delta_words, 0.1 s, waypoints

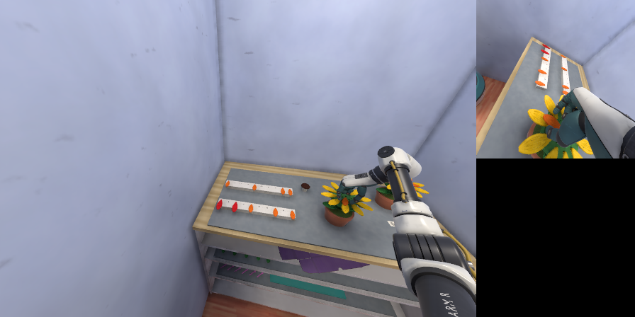R 453 500 476, -1 100 -3, -86 1 51, 15, tips 16 26 124, 15 69 125, 6 43 73, -10 40 65, -22 40 58. Base. Head -10 31. Camera 678, 0 53 85, 100 0 0

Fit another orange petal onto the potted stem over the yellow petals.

R left 1 up 9 close 1t500500500i500499500m501500501r500500501l500500501 B500500500 E504500
